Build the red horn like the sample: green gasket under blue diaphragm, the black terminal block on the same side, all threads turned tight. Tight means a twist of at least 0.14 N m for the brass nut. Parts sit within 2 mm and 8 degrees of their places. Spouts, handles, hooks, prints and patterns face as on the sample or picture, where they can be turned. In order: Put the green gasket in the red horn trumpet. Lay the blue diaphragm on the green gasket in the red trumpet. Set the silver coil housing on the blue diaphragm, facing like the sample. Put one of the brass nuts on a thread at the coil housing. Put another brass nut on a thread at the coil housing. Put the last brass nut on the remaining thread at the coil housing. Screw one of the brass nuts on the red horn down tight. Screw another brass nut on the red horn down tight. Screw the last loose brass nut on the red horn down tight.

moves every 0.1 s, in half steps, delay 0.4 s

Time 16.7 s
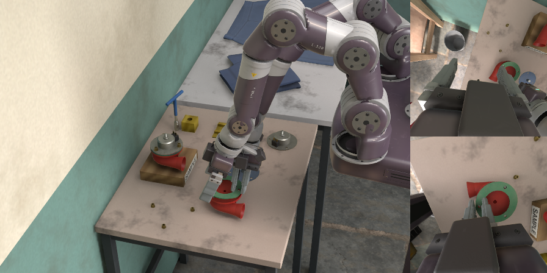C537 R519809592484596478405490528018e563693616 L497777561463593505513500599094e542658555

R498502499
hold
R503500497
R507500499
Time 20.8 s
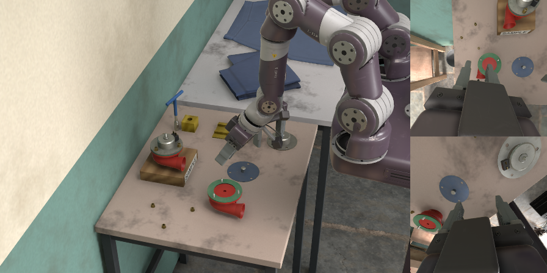C537 R545805647497600496588505547076e559678647 L509777593448585509548520586036e550660579

R530502555501572496500 L540600572501532470500
R525500545501562496500 L530598553501526470500
R522500537503550497500 L523578533499520476500
R517500528503538497500 L515548517500512485500
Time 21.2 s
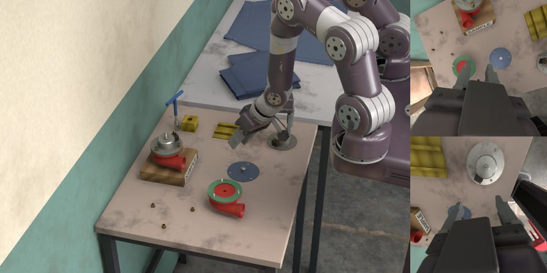C537 R552805660498600498599502489076e563679658 L519785617457587523573518566036e554666592

R511500515501522498500 L509522506501506492500
hold
hold
hold
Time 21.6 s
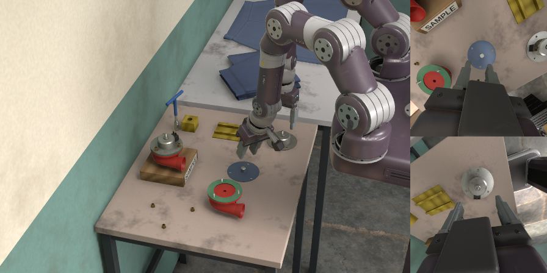C537 R557806671500600499584500446076e565679667 L526804629479594528586504551036e549683599

hold
hold
hold
R501498496
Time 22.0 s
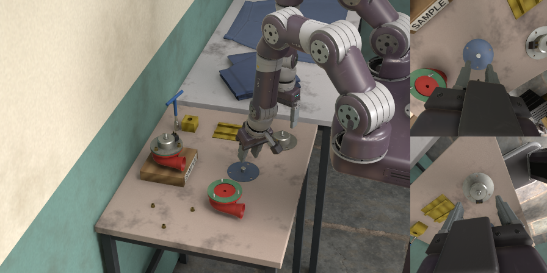C537 R558806673501600499578499438076e565679669 L527807630484594529588501548036e547685600

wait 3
L499512504
L494524509
R501498498 L492540514
L489548517
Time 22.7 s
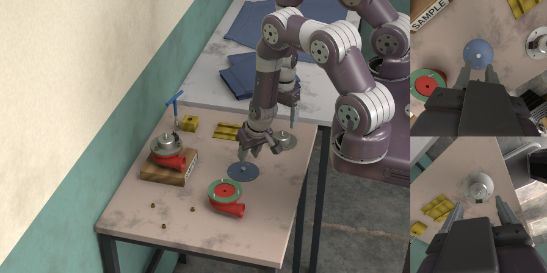C537 R558806673501600499578499438076e565679669 L527807630484594529588500548036e547685600

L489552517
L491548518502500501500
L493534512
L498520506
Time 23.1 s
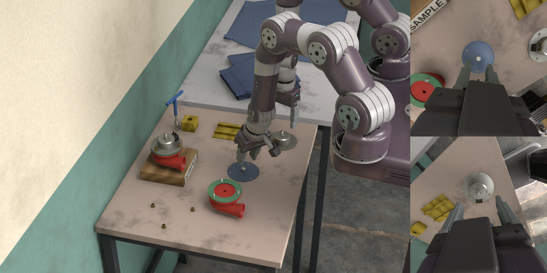C537 R558806673501600500578499438076e565679669 L526812632484594529588500548036e546690602

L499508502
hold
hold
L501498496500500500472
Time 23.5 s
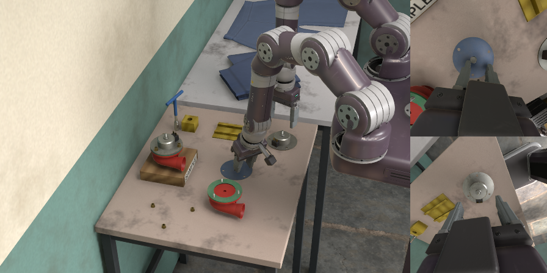C537 R558806673501600499578499438076e565679669 L523823636484594529588500548036e545701605

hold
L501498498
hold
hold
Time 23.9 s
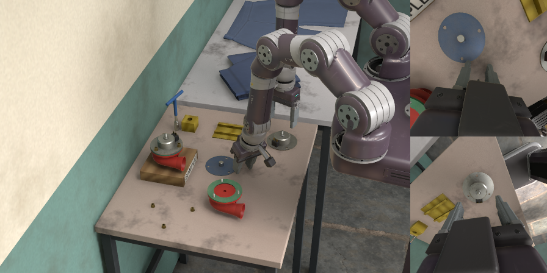C537 R558806673501600499578499438076e565679669 L523824637484594529588500548036e545702605

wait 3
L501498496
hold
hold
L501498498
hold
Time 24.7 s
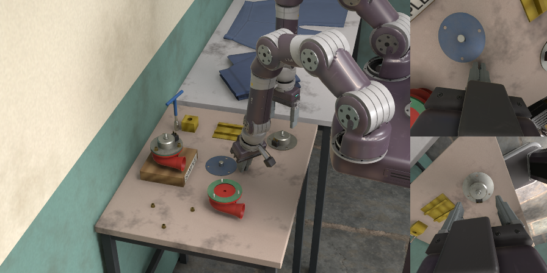C537 R558806673501600499578499438076e565679669 L523824637484594529588500548005e545702605

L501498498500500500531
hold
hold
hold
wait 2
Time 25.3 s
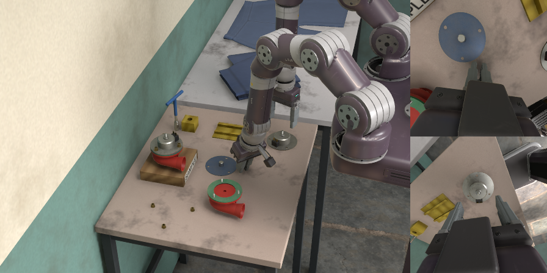C537 R558806673501600499578499438076e565679669 L523824636484594529588500548026e545702605

L501484498
L501466496
L508442486
L515430478
L516440476502500501500
L513460479
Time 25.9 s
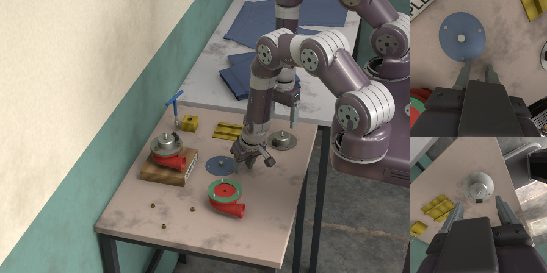C537 R558806673501600499578499438076e565679669 L523823636484594529588500548036e545701605

L508482486
hold
hold
hold
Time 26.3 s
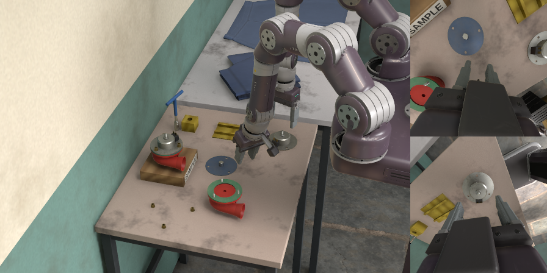C537 R558806673501600499578499438076e565679669 L525810633483594530588500548036e546689602

hold
L488498504
L469498513
L443498524502498501500
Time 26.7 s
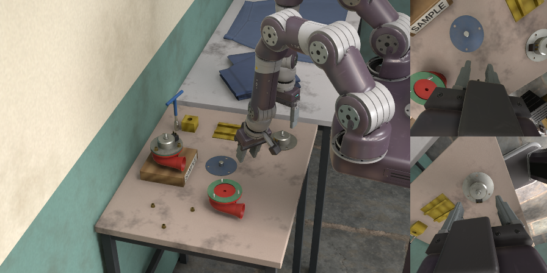C537 R558806673501600499578499438076e565679669 L526808632483594530588500548036e547687601

L427498531504498501500
L433498527
L454498518502500501500
L480496507
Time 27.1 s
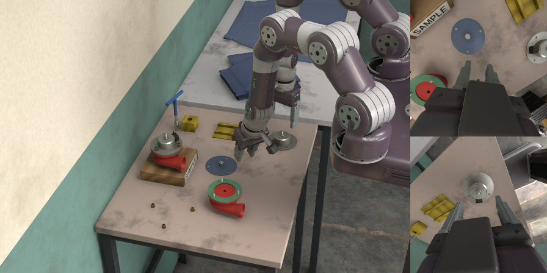C537 R558806673501600499578499438076e565679669 L523808633483594530588500548036e545687601

L493496501
hold
hold
hold
